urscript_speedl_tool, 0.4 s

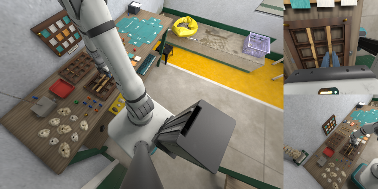R -256 613 436, 7 99 -8, 87 -10 -49, 9. Base. Camera 1486, 0 91 41, 100 0 0

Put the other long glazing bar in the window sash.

speedl(in_tool([0.000, -0.001, 0.012, 0.00, 0.00, 0.00]), a=5)
rq_move(255)
set_base([0.000, 0.000, 0.000])
